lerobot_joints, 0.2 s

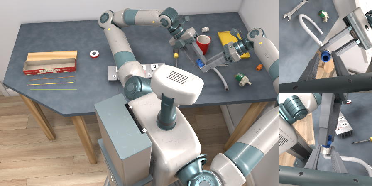R joints 108 -6 -95 68 -20 86 -60, 416 229 956, -72 29 -63, 59 73 -34, 32. L joints 139 85 -101 139 -58 64 -89, 402 251 979, 37 -63 -69, 37 -58 73, 42. Torso joints 461. Base. Camera -238 -345 1833, 28 53 -80, 89 -46 0
{"right_j1.pos": 108.2, "right_j2.pos": -6.1, "right_j3.pos": -94.6, "right_j4.pos": 67.9, "right_j5.pos": -20.4, "right_j6.pos": 86.4, "right_j7.pos": -59.8, "right_grip.pos": 25, "left_j1.pos": 138.8, "left_j2.pos": 84.8, "left_j3.pos": -101.4, "left_j4.pos": 138.9, "left_j5.pos": -58.1, "left_j6.pos": 63.5, "left_j7.pos": -88.5, "left_grip.pos": 33, "t1.pos": 461.4, "forward.pos": 0.0, "left.pos": 0.0, "turn_left.pos": 0.0}

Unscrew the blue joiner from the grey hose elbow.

{"right_j1.pos": 108.2, "right_j2.pos": -6.1, "right_j3.pos": -94.6, "right_j4.pos": 67.9, "right_j5.pos": -20.4, "right_j6.pos": 86.4, "right_j7.pos": -59.8, "right_grip.pos": 0, "left_j1.pos": 136.4, "left_j2.pos": 85.1, "left_j3.pos": -99.0, "left_j4.pos": 139.0, "left_j5.pos": -58.4, "left_j6.pos": 63.4, "left_j7.pos": -121.5, "left_grip.pos": 33, "t1.pos": 461.5, "forward.pos": 0.0, "left.pos": 0.0, "turn_left.pos": 0.0}
